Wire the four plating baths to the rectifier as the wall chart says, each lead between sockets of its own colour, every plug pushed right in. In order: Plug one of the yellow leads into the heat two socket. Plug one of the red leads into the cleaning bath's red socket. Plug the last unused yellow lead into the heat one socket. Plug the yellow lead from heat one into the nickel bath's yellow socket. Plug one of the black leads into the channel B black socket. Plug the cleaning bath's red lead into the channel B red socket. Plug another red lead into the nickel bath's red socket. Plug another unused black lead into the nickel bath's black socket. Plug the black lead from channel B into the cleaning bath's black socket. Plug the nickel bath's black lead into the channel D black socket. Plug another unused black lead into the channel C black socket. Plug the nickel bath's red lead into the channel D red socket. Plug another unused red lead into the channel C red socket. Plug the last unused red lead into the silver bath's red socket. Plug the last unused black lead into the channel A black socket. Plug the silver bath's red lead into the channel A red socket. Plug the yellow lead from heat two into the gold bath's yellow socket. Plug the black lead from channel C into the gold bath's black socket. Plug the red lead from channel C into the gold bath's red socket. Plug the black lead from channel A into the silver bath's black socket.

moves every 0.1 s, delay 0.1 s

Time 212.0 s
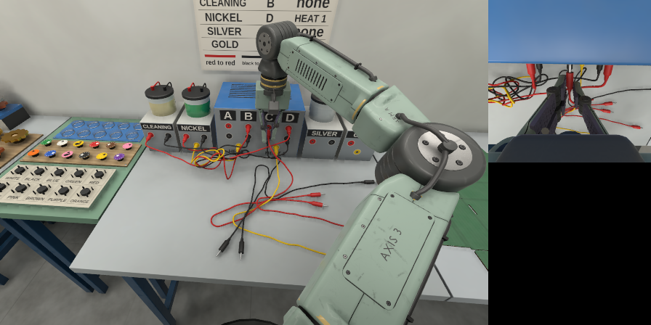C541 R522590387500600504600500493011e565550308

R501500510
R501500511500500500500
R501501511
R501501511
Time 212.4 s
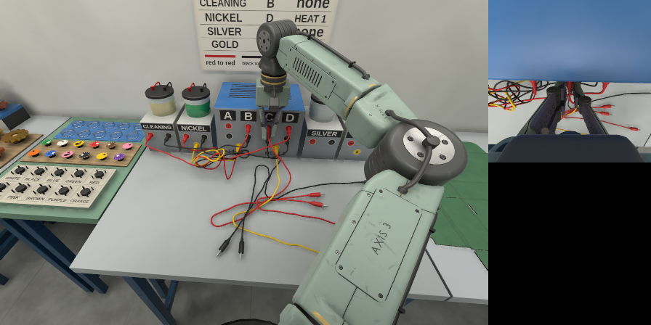C541 R522590391500600503600500494011e562551311

R501501511
R501501510
hold
R501501503
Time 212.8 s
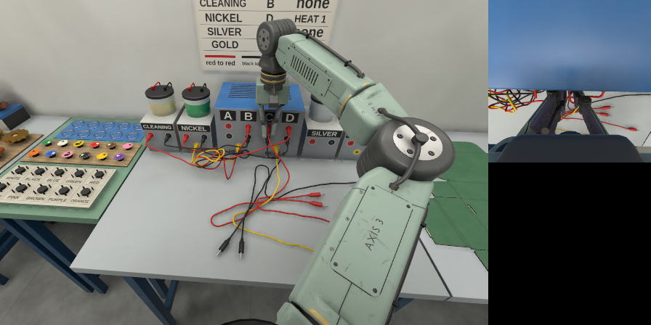C541 R522590393500600501600500494011e560551314

R501501501
R501501500
hold
hold
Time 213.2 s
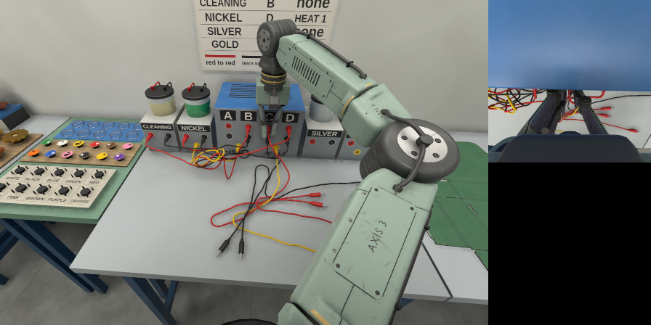C541 R522590393500600503600500494011e561551313

R500500501500500500510
R500500501500500500508
hold
hold
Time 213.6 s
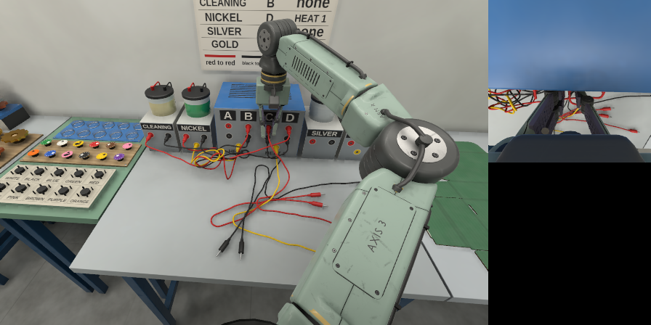C541 R522590393500600503600500494019e561551313

hold
hold
R500486499e497490498
R500472496500502500500e495482497
R499468482501508500500
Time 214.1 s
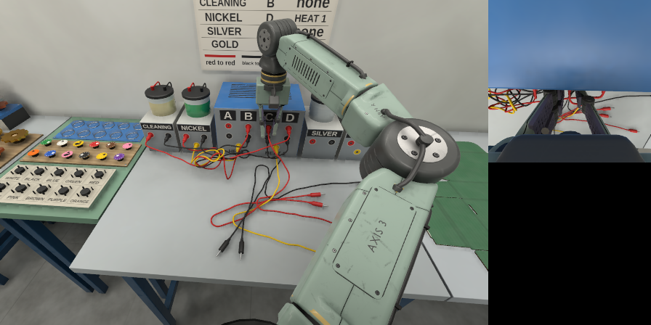C541 R522588393500600503600500494019e560550312

R501478467500514500529
R508495458500517500500
R515510455500519500500e533500463
R520521454499519501500e534504460
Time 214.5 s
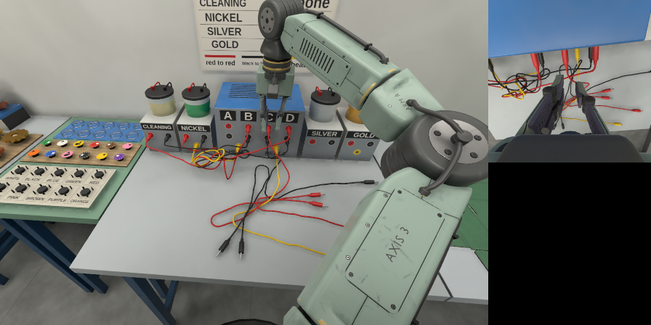C541 R523579382501600504597500478023e566545305

R521524456499519501500e531506459
R521526458499519501500
R520525461499521500500
R514517475499534501500
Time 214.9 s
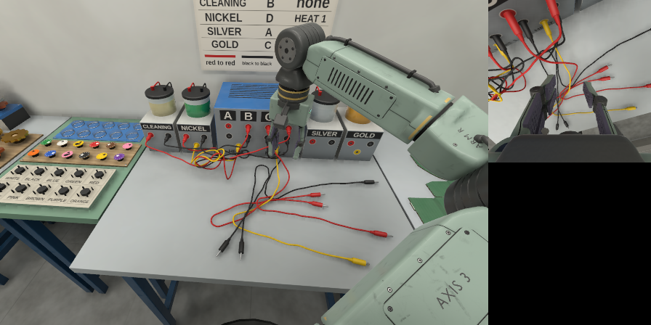C541 R531588364502600504588500452048e579547288

R506507490500549502500e502488485
R500501499501557502500e495480492
R501502499500555502500e497489496
R507511495499540500500e504506497
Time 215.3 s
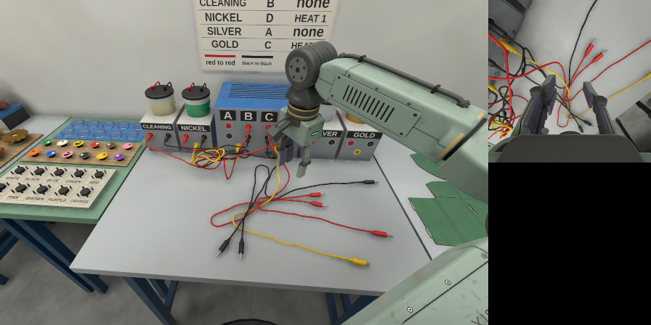C541 R534593357502600503544502410048e581544279

R514520491498522499500e508514495
R513521493498509499500
R509514497
R504506500
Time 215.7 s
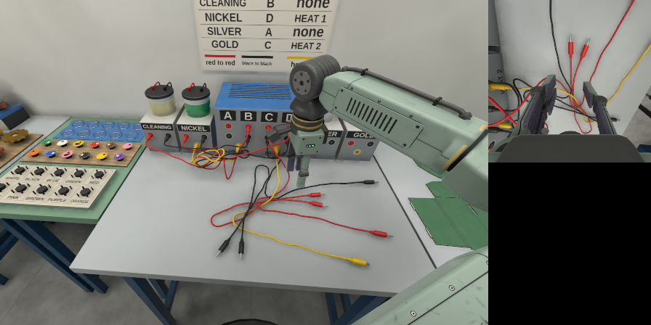C541 R538599354503600500506500400048e583547278

R502503500
hold
hold
R500500500
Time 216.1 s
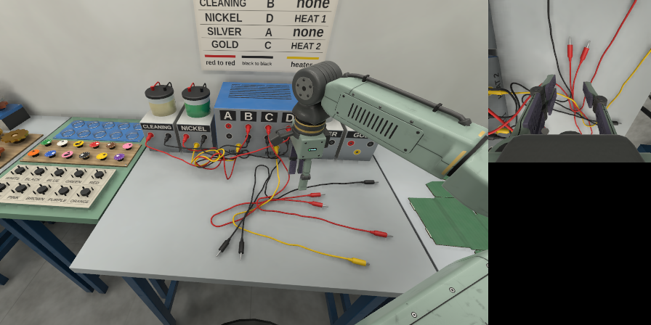C541 R539601354503600500506500400048e584548277

hold
R501501500500500500470
R507508500
R513517501
R518523501500499500500
R519526502
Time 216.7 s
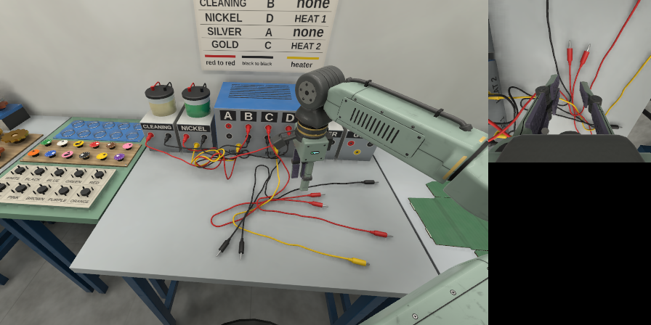C541 R542604355503600500506500400032e585550276

R519527501e506513493
R516526501500500499500e504509495
R510519501
R504511501
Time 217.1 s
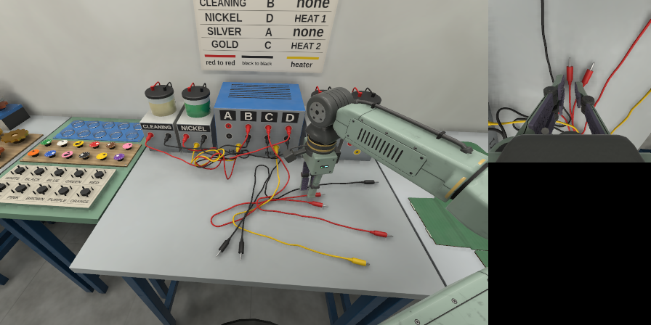C541 R549615355504600500507500400018e587556274

hold
hold
R499500500500500500482
hold
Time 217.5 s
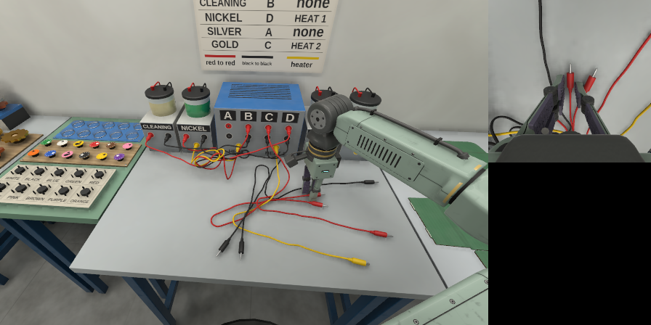C541 R551618355504600500507500400018e587557274

hold
hold
hold
hold
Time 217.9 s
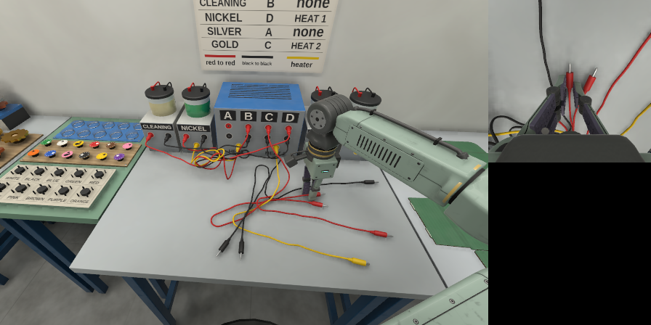C541 R550618355504600500507500400011e587557274

hold
hold
R497487500
R494473501500498500500
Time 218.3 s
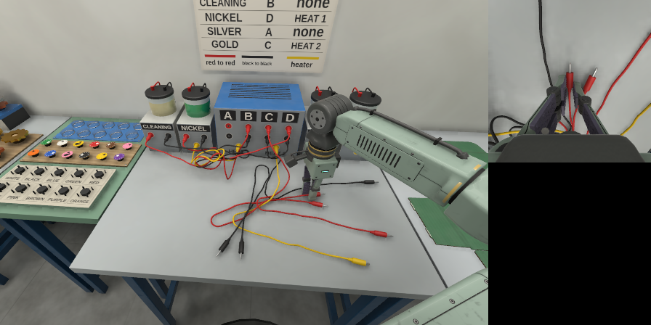C541 R550617355504600500507500400011e587557274

R495467506500492500500
R499470510500484500500
R501482508499467500500e497498507
R500493504498452499500e500505504
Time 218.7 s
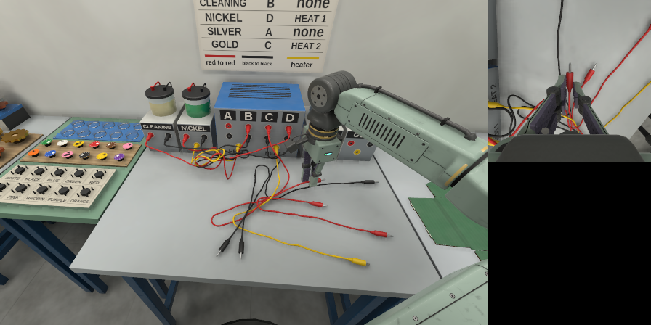C541 R549605358504600501523500403011e586553276

R500500501498443499500e502510502
R501500502498444499500
R506494511499458500500
R509488522500472500500
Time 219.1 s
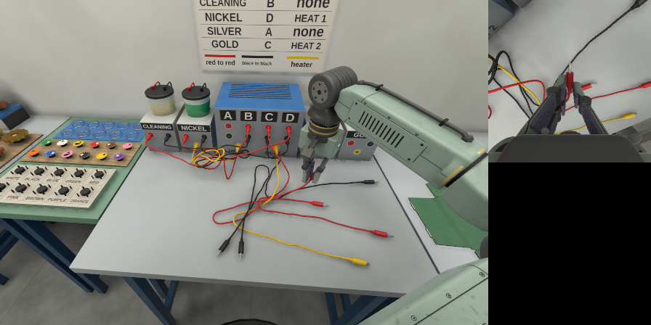C541 R549604359504600501584497446011e586556277

R512485529501480500500e492496517
R512486529501482500500e491495518
R513486529501482501500e490496519
R512488530501482501500
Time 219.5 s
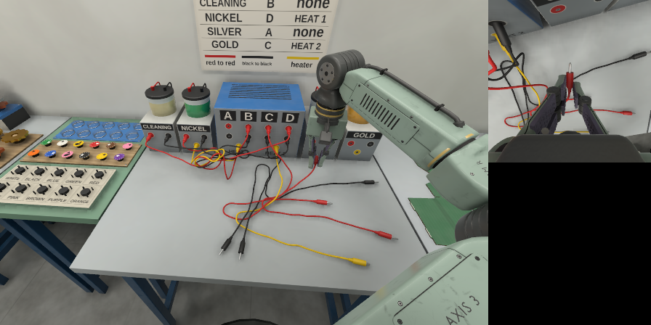C541 R554599370502600503596498472011e583557284

R508499529502485500500
R504509526502488500500
R502514519
R501512511
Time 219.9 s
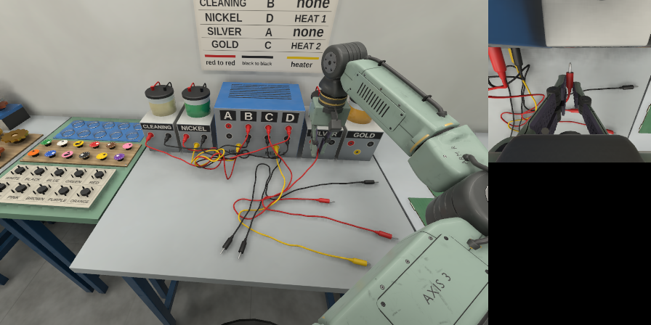C541 R557599381500600504600500492011e579558293

R500507504
R500503502
hold
hold
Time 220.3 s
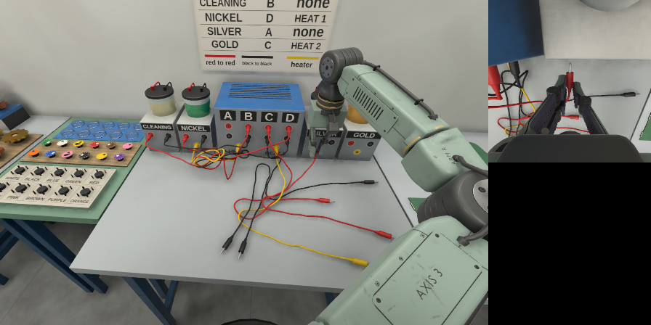C541 R558601383501600505600500492011e578560295

R500500500500499500500
hold
hold
R499499503
R499499507
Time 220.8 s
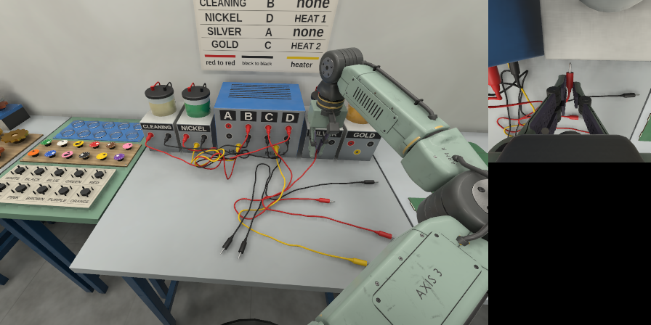C541 R558601383501600505600500493011e578560295

R500499510
R501500510
R501500510
R501500511e494497507
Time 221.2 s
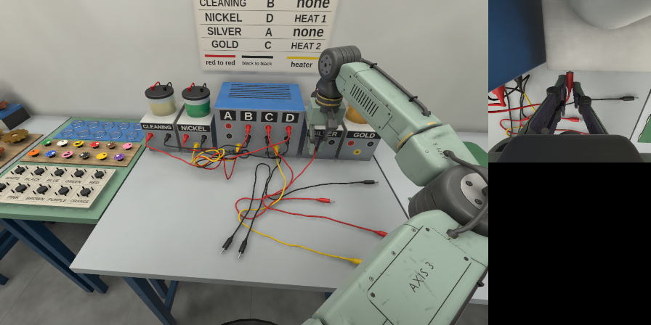C541 R558601387500600504600500493011e576560298

R501500512e494497507
R501500511e495499505
R501500510502500500500e497500503
R500500505
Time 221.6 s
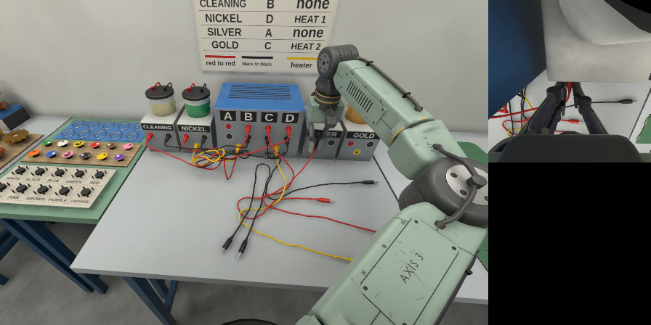C541 R558601390500600503600500493011e574559301

R500500503
R500500500
hold
R500500500
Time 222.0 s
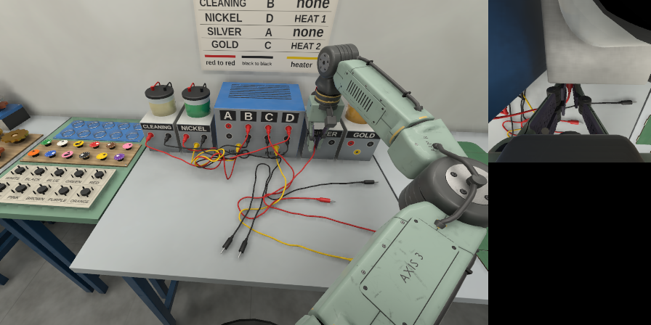C541 R558601390500600504600500493011e574559301

hold
hold
R500500500501500500510
R500500500500500500508
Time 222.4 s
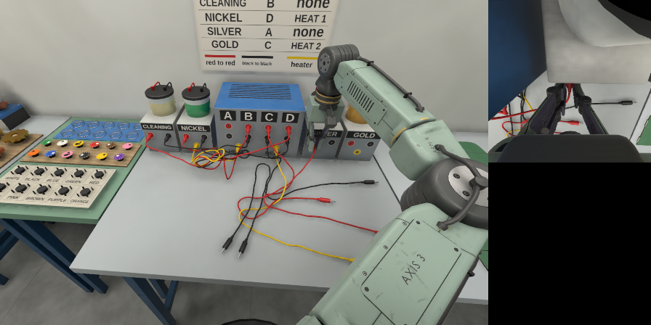C541 R558601390500600504600500493011e575559300

hold
hold
hold
hold
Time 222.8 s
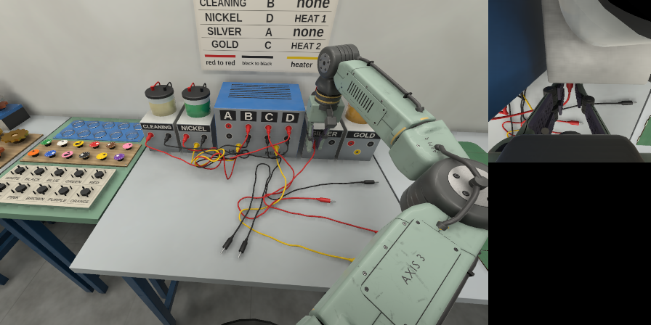C541 R558601390500600504600500493019e575559300

hold
R500485499
R499472496500499500500
R496468481500493500500e505484487
R492475465500486500529e514487475
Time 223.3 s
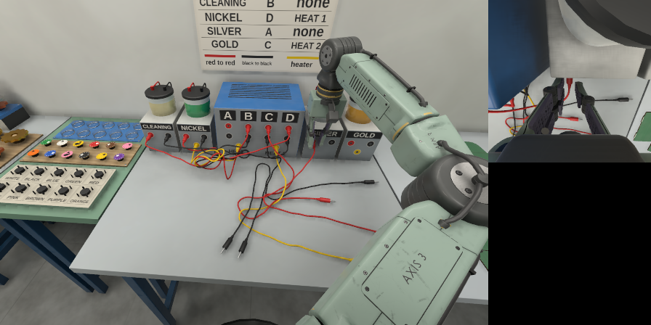C541 R558596389500600505600500494019e574557300

R480486456499482500500e517493471
R466497458499481500500e513493474
R457503460499481500500e508488479
R454502460498481501500e506490483
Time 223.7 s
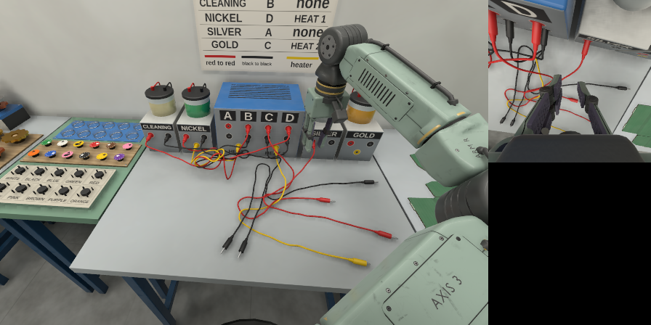C541 R550589374500600505599499516031e580553289

R455500460498482501500e504496489
R458501463498479500500e503502495
R472501476499466500500e502508501
R489501491499451500500e500501501
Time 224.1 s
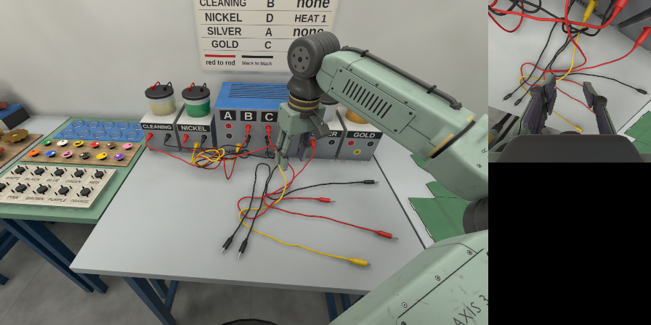C541 R532589358499600503591499542048e582550284

R498501499499443499500e500502502
R500500500500442499500e499499501
R499500500501441499500e500502501
R500500500501441499500e500502501
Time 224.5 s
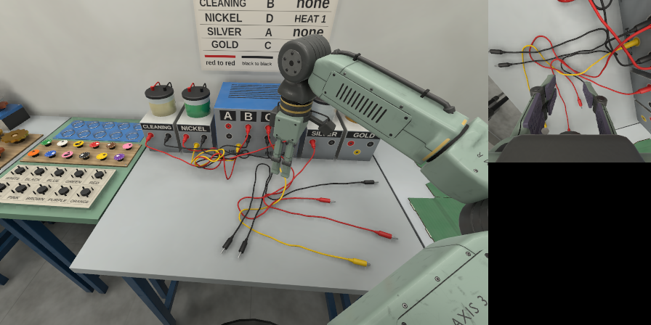C541 R529590356499600502539498592048e582551284

R500500500501441498500e500498499
R497500497500443498500e500501501
R482501484500457499500
R466501471499473500500e499502503
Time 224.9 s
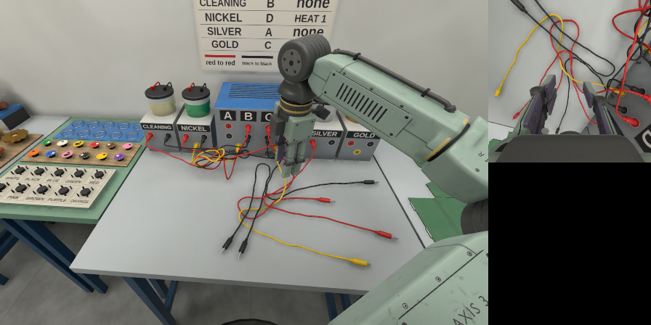C541 R529590356499600502458498591048e582551284

R457502463499480500500e498498503
R456503461499482499500
R458513463499482500500
R461523466498482500500
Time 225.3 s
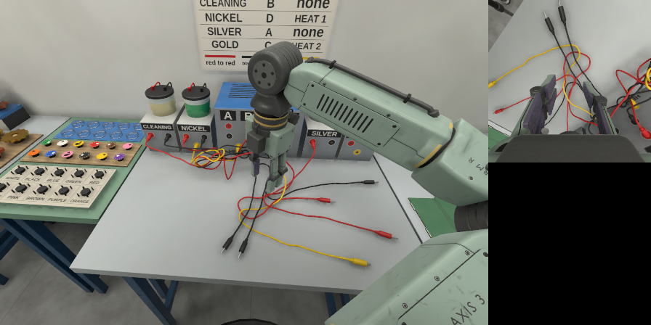C541 R513590343499600501430499571048e581552286

R471528474498485500500e497511512
R480528479498488500500e498510509
R490521487499494500500
R495514492
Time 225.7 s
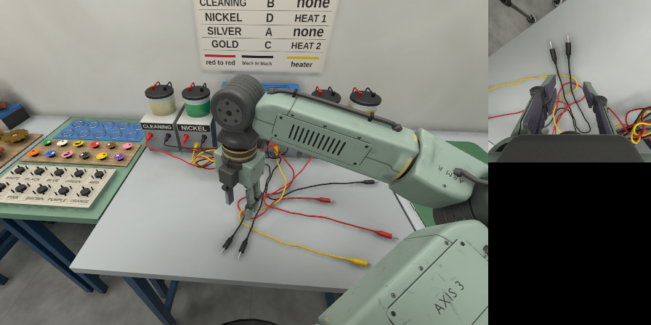C541 R500601331500600499416500554048e580555291

R497508497
R499503499500500501500
hold
hold
